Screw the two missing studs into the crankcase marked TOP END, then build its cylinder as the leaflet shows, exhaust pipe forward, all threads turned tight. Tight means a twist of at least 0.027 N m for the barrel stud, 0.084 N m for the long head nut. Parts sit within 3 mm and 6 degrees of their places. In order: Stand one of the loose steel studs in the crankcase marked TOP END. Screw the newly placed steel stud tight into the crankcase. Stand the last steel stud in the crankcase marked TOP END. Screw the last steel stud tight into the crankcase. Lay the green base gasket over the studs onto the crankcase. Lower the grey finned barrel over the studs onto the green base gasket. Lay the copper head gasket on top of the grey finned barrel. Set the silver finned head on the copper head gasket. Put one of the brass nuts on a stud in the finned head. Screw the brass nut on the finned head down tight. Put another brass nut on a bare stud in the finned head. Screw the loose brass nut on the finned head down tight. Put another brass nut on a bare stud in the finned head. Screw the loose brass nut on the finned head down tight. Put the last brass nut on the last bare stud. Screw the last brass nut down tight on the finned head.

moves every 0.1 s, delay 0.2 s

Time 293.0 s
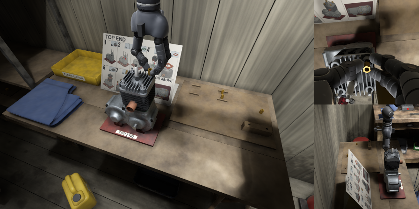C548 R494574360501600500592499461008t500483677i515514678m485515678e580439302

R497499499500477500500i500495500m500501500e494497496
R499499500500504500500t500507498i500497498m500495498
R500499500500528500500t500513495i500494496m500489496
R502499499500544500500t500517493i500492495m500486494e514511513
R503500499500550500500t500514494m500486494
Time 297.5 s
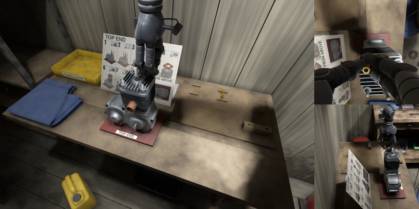C548 R495574358501600500457500410003t500483676i515503675m485515679e591450312

Rt500498500i500512502
R498499500500495500500i500508502
R499499501500480500500
R499499501500465500500e495493493
R498498502501455500500
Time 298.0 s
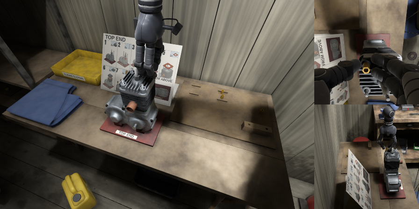C548 R495574358501600500463500407017t500479676i515518677m485520679e590450312

R497498502501451500500e490488490
R497499502500450500500
R497499502500450500500e489489491
R497499502500450500500t500504500i500495500m500494499
R497498501501449500500e488488489
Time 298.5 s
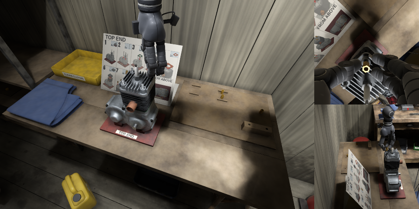C548 R495574359501600499543499410018t500479676i515519678m485520679e586445308

R496498500501448501500t500504500m500494499
R495499500500447501500t500504500i500495500m500495500e486489489
R495499500500451500500t500499500i500495500m500496500
R496499500501462500500i500495500m500501500
R497499499501479500500i500495500
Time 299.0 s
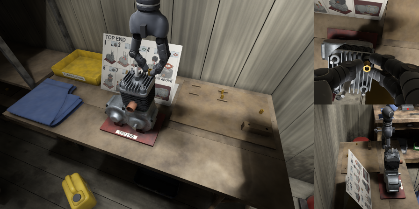C548 R493575360501600499598499481007t500484676i515513678m485514678e579439302

R499499500500506500500t500503499i500498499m500496498
R501499500500530500500t500510497i500495497m500491497e510508509
R502499499500545500500t500515494i500492495m500486495
R502499498500551500500t500514494i500492496m500486495e516513513
R502499498500552500500
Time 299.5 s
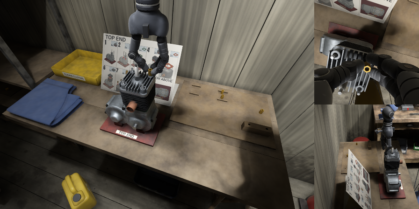C548 R494574360501600500598499480002t500485675i515507676m485514678e577437301

R502499497500552500500t500512495e514513512
R502499496499552500500m500487495
R501499495499551500500e511513512
R500499495500551499500e510512512
R499499495500550499500e509512512
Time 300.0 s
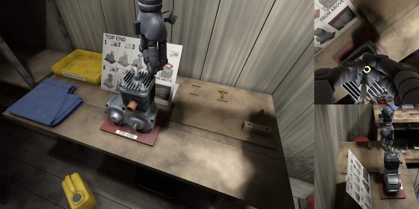C548 R495574360500600500541500409000t500486675i515501674m485513678e586444307

R499499495500549500500t500509496i500499500m500491497e509513511
R499499496499538500500t500503499m500497499e507510509
R499499496499522500500t500499500i500501500m500501500
R499500498500496499500t500498500i500502500m500502500
R499500500500472499500t500497500i500504500m500503500
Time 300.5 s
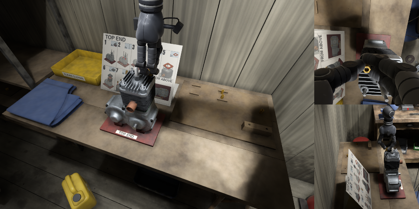C548 R495574358500600500464500407000t500486675i515501674m485514678e590450311

R498499502500457500500t500496500i500505501m500504500e491491492
R497499502500451500500t500494500i500512502m500504499
R497499502501450500500t500494501i500513503m500503500
R497498502501450500500t500496501i500512503m500502500e489489490
R497498502500450500500t500503501i500500503m500496501
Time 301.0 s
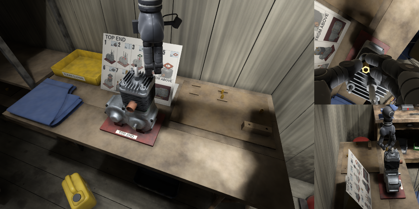C548 R495575359501600499523499403011t500480676i515509675m485518678e587446309

R496499501500448500500i500498501m500495500e487488490
R496499501500448501500t500505500i500496501e487488489
R496499500501447501500t500505500i500495500m500494500
R495498500501449500500t500505500i500495500m500495500
R496499500501459500500t500505500i500494500m500499500
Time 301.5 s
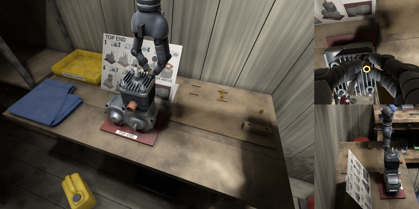C548 R494574360501600499591499460009t500482677i515513678m485515678e580440303

R496499500500474500500t500503499i500498499m500497499
R499499500500502500500t500507497i500495498m500491496e500501501
R501499500500527500500t500512494i500492495m500486494e508506506
R502499499500543500500t500513493i500491495m500485493
R502499499500550500500t500514494i500492497m500484494e517513514
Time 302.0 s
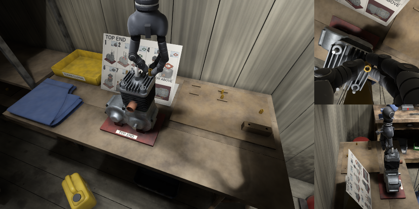C548 R493574360501600500600499498001t500486676i515507677m485514679e576437300

R503499499500553500500i500496499
R503499497500554500500e515513513
R502499497500554500500
R502499496499553499500
R502499496499552499500e511514512
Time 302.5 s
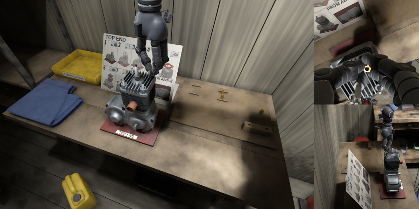C548 R494575360500600500561500421000t500486676i515500674m485513679e584442305

R501499495500551500500e510512510
R500499495500551500500t500512495m500487495e510512510
R500499495500542500500t500505498i500499500m500495498
R500500495499529499500t500499500i500501500m500501500
R500500496499515499500t500498500i500502500m500502500
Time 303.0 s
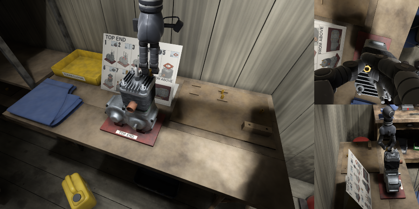C548 R495575359500600500476500403000t500486676i515500674m485513679e590449310

R499499497500506499500t500497500i500504500m500503500
Rt500496499i500505500m500504499
R498499499t500493500i500513502m500506499
Rt500495500i500514503m500504500
Rt500498500i500513503m500503500
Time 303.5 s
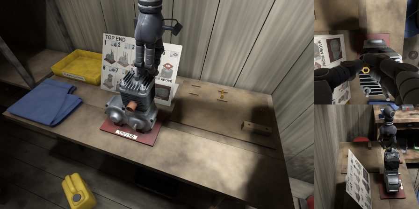C548 R495574358501600500458501409005t500482676i515504674m485516679e591450312

hold
R500500500t500501500i500504501
Ri500502501
hold
hold
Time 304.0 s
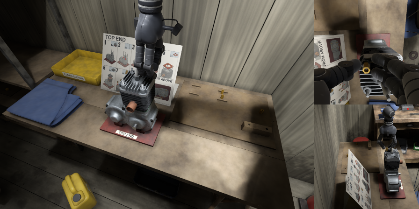C548 R495575358501600500458500409018t500479676i515518678m485520678e591451312

R498499500500484500500m500499500
R499499501500466500500e496493494
R499499502500456500500
R498498502500452500500e491489490
R497498502500450500500
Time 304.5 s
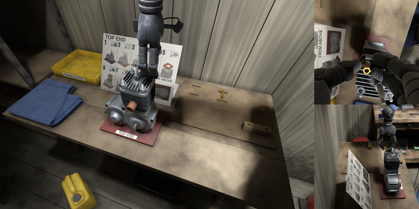C548 R495575359501600500487500401018t500479676i515519678m485520678e590449311

R497498502501450500500e489489490
R497499502501449500500t500505500i500495500m500494500
R496499501500449500500e488488490
R496499501500447500500i500495500e486488489
R495498500500447501500t500505500i500495500m500494500e486488489
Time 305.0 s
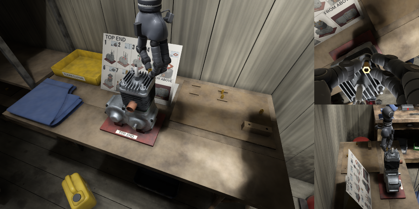C548 R495575360501600500570499429013t500481676i515517678m485517678e584443306

R495499499500449501500t500499500i500495500m500499500e486489489
R496499499501459500500t500499500i500495500e489492492
R497499499501475500500t500499500i500494500e494497496
R499499500500501500500t500506498i500497498m500493497
R501499500500526500500t500513496i500494497m500489496
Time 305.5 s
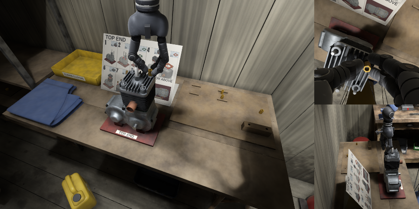C548 R493575360501600500600499504007t500483677i515510678m485515679e576437300

R501499499500543500500t500517493i500492495m500485494e514511512
R502499499500550500500t500513495i500494497m500487495
R502499498500552500500t500513494i500495498m500486495e515513513
R502499497500553500500m500485494
R502499496500553500500i500498499e513513512
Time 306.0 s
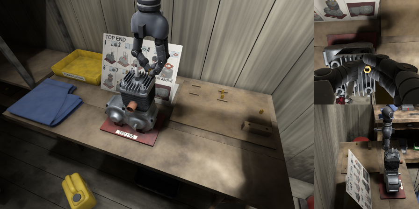C548 R494575360500600500586500449000t500487676i515502674m485513678e581440303

R502499496499552500500e512513512
R501499496499551499500e510513512
R500499495499550499500e510514512
R500499495500549499500t500511495m500488495e510513511
R500499495500540500500t500505498i500499500m500495498e508510509
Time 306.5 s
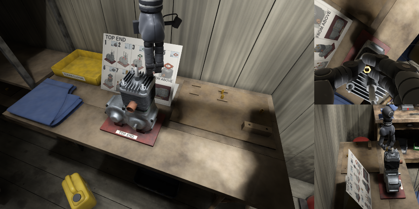C548 R495575359500600500509500400000t500487676i515501674m485513679e588446309

R499499496500527500500t500499500i500501500m500501500
R499499498500501499500t500498500i500502500m500502500
R499500500500476499500t500497500i500504500m500503500
R498500501500459500500t500496500i500505501m500503500e492491493
R498499502500452500500t500493500i500512502m500505499
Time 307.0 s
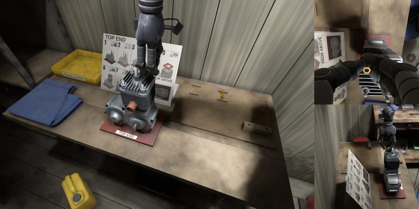C548 R495575358501600500469500405001t500485676i515502674m485515679e591450312

R498498502500450500500t500493500i500513503
R497499502500450500500t500496500m500502499e489490491
R497499503501449500500t500504500i500500502m500495500
R496498501501449500500t500504500i500498501m500495500e487488489
R496498500500448500500t500504500i500497501e487488489
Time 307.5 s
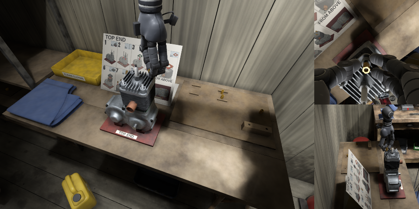C548 R495575360501600499553499415018t500477676i515516677m485520678e585445308

R495499500500448500500t500504500i500496500m500495500e486489489
R495499500501448500500t500504500i500496500m500495500e486490489
R496499500501457500500t500504500i500495500m500499500e489491491
R497498500500471501500t500499500i500495500m500501499e493494495
R499499500500496501500t500503499i500498499m500495498
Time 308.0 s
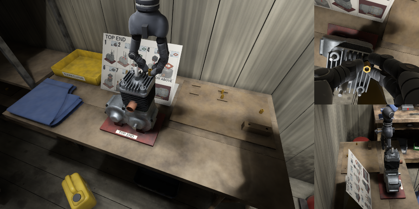C548 R493575360501600500600499492006t500484676i515511678m485514679e577438301

R500500499500522500500t500509496i500495497m500490496
R501500499500540500500t500512495i500494496m500488496
R502499499500549500500e515513513
R502499498500552500500t500511495i500496498m500488496
R502499497499553499500t500512495i500497499m500487495e513513512
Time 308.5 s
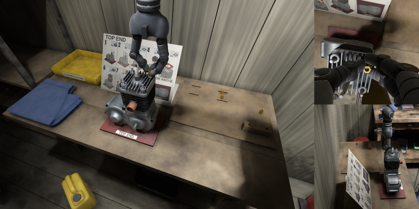C548 R494575360500600500595500469000t500487675i515504675m485513678e579439302

R502499497499553500500
R501499496500552500500i500497499m500487495
R501499496500551499500e511512511
R500499495499550499500e508511510
R499499495499549499500e508511511
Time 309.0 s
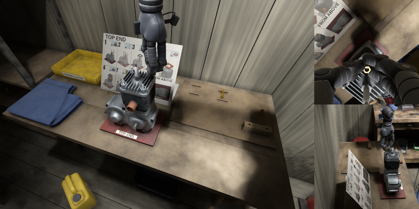C548 R495575359500600500530500405000t500487676i515501674m485513678e587446308

R500499496500543500500t500506498i500499500m500494498e508511510
R499499496500530500500t500500499i500501500m500501500
R499500497500518499500t500498500i500502500m500501500
R499500498t500497500i500503500m500503500
Rt500496500i500505500m500503499
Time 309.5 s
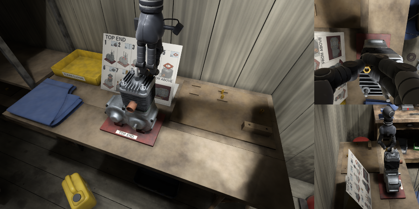C548 R495575358500600500460500408000t500485676i515501674m485514678e591451312

Rt500494500i500512502m500505499
Ri500513503m500504500
R499499499500498500500t500498500i500512503
R499499500500485500500m500501500
R499499501500469500500t500500501i500504501e496494495
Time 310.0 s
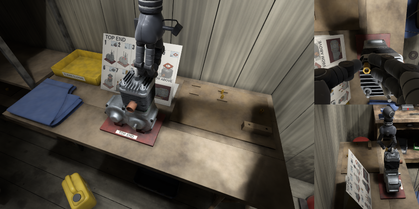C548 R495575358501600500458500409014t500479676i515513676m485519678e591451313

R498499502500457500500i500503501
R497498502500452500500e491489491
R498498502501450500500
R498499502501450500500e490489490
R497499502500449500500t500505500i500496500m500496500
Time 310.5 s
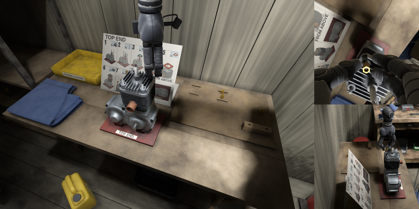C548 R495575359501600499521499402017t500479677i515519678m485520678e588447310

R496499501500449500500e487489490
R496499501500448501500t500505500i500495500m500496500e487488489
R495498500500448501500t500505500i500495500m500496500e486488488
R495498500501449500500t500501500i500496500m500496500
R496499499501458500500i500495500m500499500
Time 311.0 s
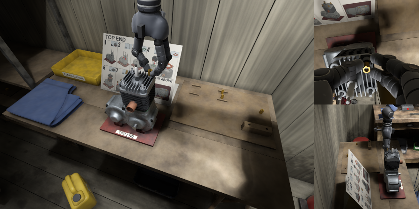C548 R494575360501600499591499458009t500483677i515515678m485516678e581441304

R497499499500472500500i500495500m500501500
R499499499500498500500i500495500
R501499500500524500500t500503499i500500499m500498499
R502500499500542500500t500509497i500496498m500493498e514510511
R502500499500550500500t500514494i500493496m500488496
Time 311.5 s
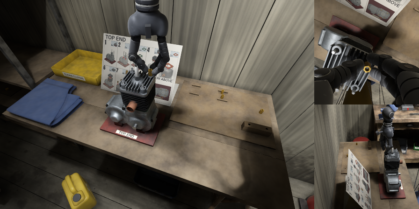C548 R493575360501600500600499500005t500484677i515508678m485516678e576437300

R502499498500552500500t500516493i500491496m500487496e515513513
R502499497500552500500
R502499496500553500500e513513512
R501499495499552499500i500497499m500488495e511513512
R501499495499551499500e510513512
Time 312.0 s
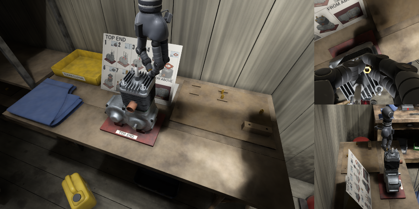C548 R495575360500600500562500422000t500487676i515502674m485514678e584443306

R500499495500550500500e511513511
R499499495500549500500t500513494i500498499m500489496e510512511
R499499495500542499500t500506498i500499500m500495499e507512510
R499499496499529499500t500499500i500501500m500501500e504508508
R499499498500504500500t500498500i500502500m500501500e500502502
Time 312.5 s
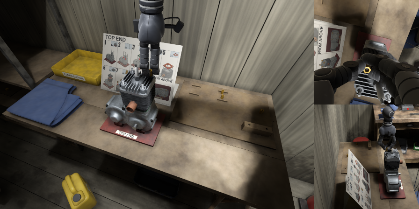C548 R495575358500600500476500403000t500487676i515501674m485514678e590449311

R499499500500478500500t500497500i500503500m500503500e496496497
R498500501500460500500t500496499i500505500m500503499
R497499502500452500500t500493500i500512502m500506500e490490492
R497498502501450500500t500493500i500513503m500504500
R497498502501450500500i500512503m500502500
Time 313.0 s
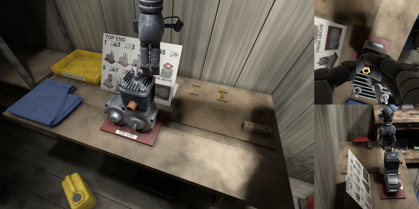C548 R495575359500600500499500400005t500483676i515505674m485517678e590449311

R497499502501450500500t500503500i500501502m500496500e488489491
R497499502500449500500i500498501m500495500
R496499501500448500500i500497501m500495500e485488489
R495499500501448500500t500504500i500496500m500495500e485488488
R496499500501447500500t500504500i500496500m500495500e485488488
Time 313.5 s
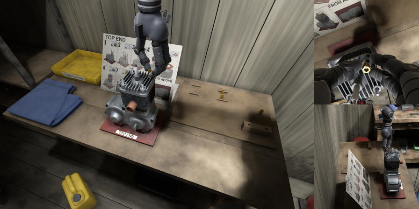C548 R494575360501600499579499438011t500481676i515514678m485517678e583443306

R496498499500455500500t500504500i500495500m500499500e488491491
R497498500500468500500t500499500i500495500
R498499500500493500500t500502499i500499499m500496498
R500500499500520500500t500507497i500496498m500490497
R501500499500539500500t500514494i500492496m500487495e514510511
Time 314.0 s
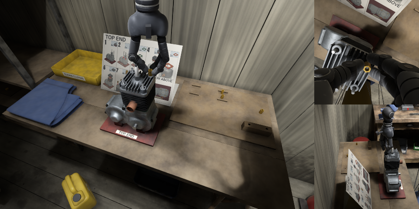C548 R493575361501600500600499508005t500484676i515508678m485515679e576437300

R502499499500548500500t500514494i500492496m500486495
R502499498500552500500i500493497e516513513
R502499497500553500500m500486495
R502499497500552500500e514513512
R502499496500552500500
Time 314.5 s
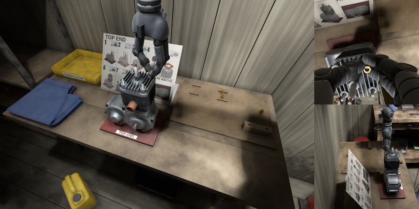C548 R494575360500600500578500438000t500487675i515501674m485513678e582442305

R501499496500551499500
R500499495499550499500e509513511
R500499495499551500500e508512510
R500499495500544500500t500507497i500499499m500493497e508511509
R499499496500531499500t500499500i500500501m500499500e504508508
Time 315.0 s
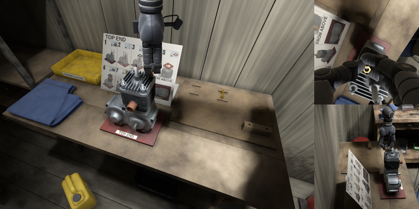C548 R495575359500600500497500400000t500487675i515501674m485513678e589448310

R499500497500518499500t500498500i500502500m500501500e501505505
R499500498500508500500t500497500i500503500m500503500
R499499499500502500500t500497500i500505500m500504500
R499499499t500494500i500512501m500506499
Ri500513502
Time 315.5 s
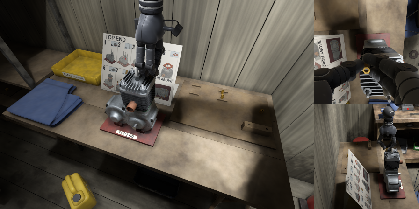C548 R495575358500600500457500410002t500484676i515502674m485515679e592451313

Rt500497501i500512503m500502500
R498499500500491500500i500508503
R499499501500475500500i500505502
R499499502500461500500e492491493
R498499502500454500500m500500499
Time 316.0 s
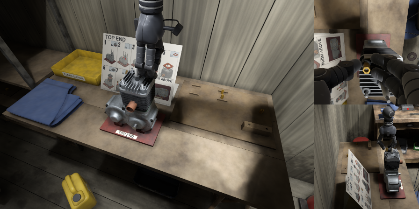C548 R495575358500600500466500406017t500479677i515517677m485520679e591451313

R497498502501451500500
R497499502501450500500e489489491
R497499502501449500500t500502500i500499500m500498500
R497498501500449500500t500505500i500496500m500496500
R496499501500448500500t500505500e486489490
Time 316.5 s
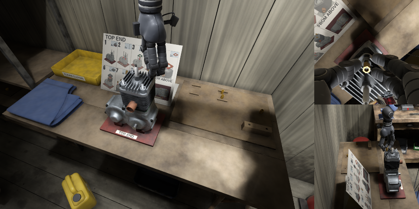C548 R495575360501600500548500412017t500479677i515519678m485520678e586446308

R496499501501448500500t500505500i500496500m500495500e484487488
R495499500501447500500t500505500i500496500m500496500e485488488
R495498499500453500500t500501500i500496500m500499500e487490490
R497499499500466500500i500496501m500501500
R498499499500487500500i500496500
